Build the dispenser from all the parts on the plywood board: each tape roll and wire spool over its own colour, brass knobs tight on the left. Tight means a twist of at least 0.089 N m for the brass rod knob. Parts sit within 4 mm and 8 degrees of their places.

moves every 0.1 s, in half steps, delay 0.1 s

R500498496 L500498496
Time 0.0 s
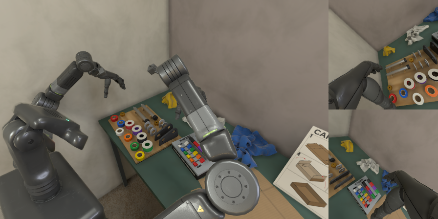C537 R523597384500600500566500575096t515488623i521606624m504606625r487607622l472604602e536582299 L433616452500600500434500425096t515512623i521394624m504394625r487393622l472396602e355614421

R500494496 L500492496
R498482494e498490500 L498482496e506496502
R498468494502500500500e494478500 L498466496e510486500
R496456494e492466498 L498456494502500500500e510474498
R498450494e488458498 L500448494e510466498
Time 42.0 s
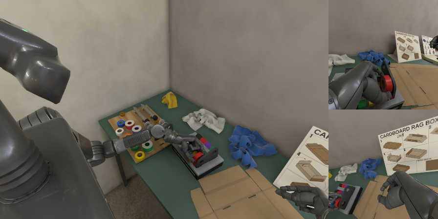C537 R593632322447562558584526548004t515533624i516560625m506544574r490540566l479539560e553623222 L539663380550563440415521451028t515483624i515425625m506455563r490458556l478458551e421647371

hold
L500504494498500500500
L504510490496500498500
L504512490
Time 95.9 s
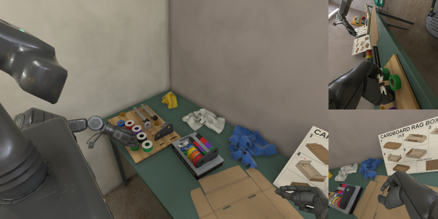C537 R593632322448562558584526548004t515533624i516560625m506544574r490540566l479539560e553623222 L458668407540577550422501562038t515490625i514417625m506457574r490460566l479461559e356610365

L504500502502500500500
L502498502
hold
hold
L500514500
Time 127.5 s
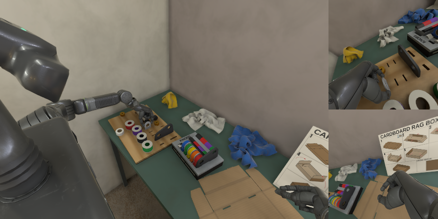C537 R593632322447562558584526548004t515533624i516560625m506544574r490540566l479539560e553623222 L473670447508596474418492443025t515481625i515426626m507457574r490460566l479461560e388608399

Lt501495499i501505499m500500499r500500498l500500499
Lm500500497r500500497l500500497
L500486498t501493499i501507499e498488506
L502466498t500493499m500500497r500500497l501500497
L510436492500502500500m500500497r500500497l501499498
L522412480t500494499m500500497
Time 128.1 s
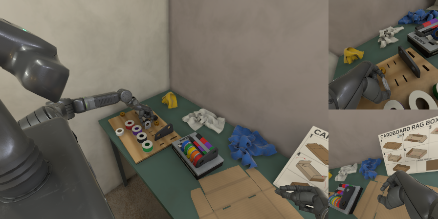C537 R593632322447562558584526548004t515533624i516560625m506544574r490540566l479539560e553623222 L474666447508596474418491443023t515480625i515427626m507456570r490460562l479461556e387605401

L542400464500502500500
L564406446500504500500r500499499l500500499
L584428428
L598454418498504500500
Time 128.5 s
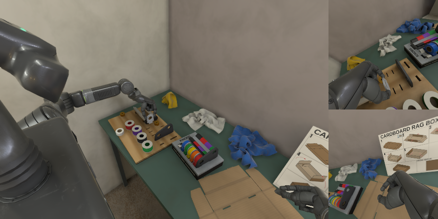C537 R593632322448562558584526548004t515533624i516560625m506544574r490540566l479539560e553623222 L483648439507596474417492445023t515480625i515427626m507456568r490459561l479460555e391603403

L604476414498504500500
L608490410500506500500
L608500410
L606508410500504500500
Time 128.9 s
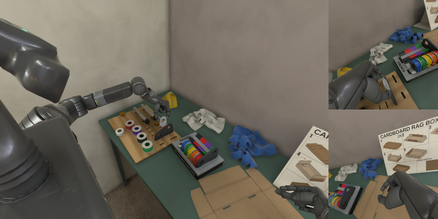C537 R593632322447562558584526548004t515533624i516560625m506544574r490540566l479539560e553623222 L503644422506596474415491448023t515480625i515427626m507456568r490459560l479460555e407611405

L596518418500504498500
L576532434500504498500
L552540454
L534540468500502500500
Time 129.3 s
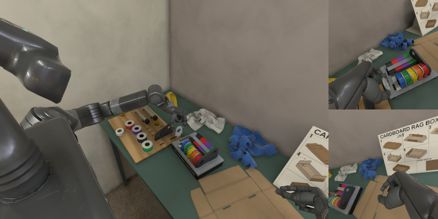C537 R594632322447562558584526548004t515533624i516560625m506544574r490540566l479539560e553623222 L521649408506596473414491450023t515480625i515427626m507456568r490459560l479460555e421619402

L520534478500502500500
L512528486
L506522490
L502514494
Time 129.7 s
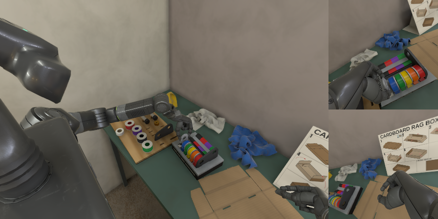C537 R593632322447562558584526548004t515533624i516560625m506544574r490540566l479539560e553623222 L526655404505596473414491450023t515480625i515427626m507456568r490459560l479460555e424622400

L500508496
hold
hold
hold
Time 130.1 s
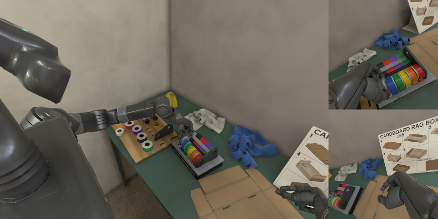C537 R593632322447562558584526548004t515533624i516560625m506544574r490540566l479539560e553623222 L526657403506596473414491450023t515480625i515427626m507456568r490459560l479460555e424623399

hold
hold
hold
L496498502
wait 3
L500498494
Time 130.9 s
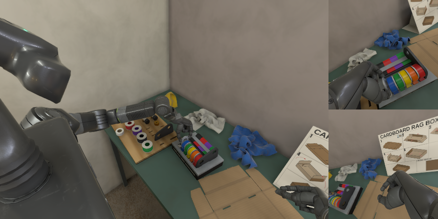C537 R593632322447562558584526548004t515533624i516560625m506544574r490540566l479539560e553623222 L526657403506596473414491450023t515480625i515427626m507456568r490459560l479460555e424623399

L502500492500498500500
L502504492
L498508496
L498510498
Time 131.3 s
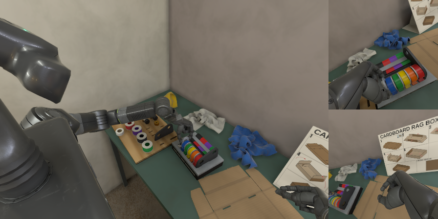C537 R593632322447562558584526548004t515533624i516560625m506544574r490540566l479539560e553623222 L526658402506596473414491450023t515480625i515427626m507456568r490459560l479460555e424623399

L498510500
L498506500
hold
L498498498
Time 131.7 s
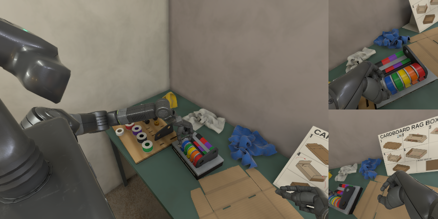C537 R593632322447562558584526548004t515533624i516560625m506544574r490540566l479539560e553623222 L526660402506596473414491450023t515480625i515427626m507456568r490459560l479460555e424624398

hold
hold
L498500500t501497500i500503500
L498504500t501500500i500501500
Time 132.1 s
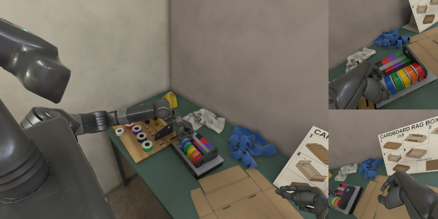C537 R593632322447562558584526548004t515533624i516560625m506544574r490540566l479539560e553623222 L526660402506596473414491450024t515480625i515427626m507456568r490459560l479460555e424624398

L498506500t500501500i500499500
Lt499502500i500498500
Lt499502500i500498500
L498496498t500503500i500497500
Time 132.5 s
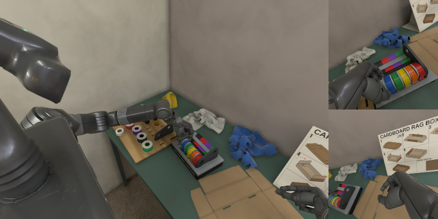C537 R593632322447562558584526548004t515533624i516560625m506544574r490540566l479539560e553623222 L526661402506596473414491450027t515482625i515425626m507456568r490459560l479460555e424624398

L498484500t500505500i500494500m500500502r500500502l500500502
L496470504m500500504l500501502
L496460504m500500505r500500503l501501503
L496460504m500500504l501501503
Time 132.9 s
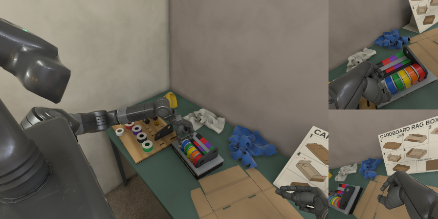C537 R593632322447562558584526548004t515533624i516560625m506544574r490540566l479539560e553623222 L526657403506596473414491450034t515487625i515419626m507457571r490459563l479461557e424623399

L496474502r500500502l500500502
L496488500r500500502l500500502
Lm500500501
Lr500501501
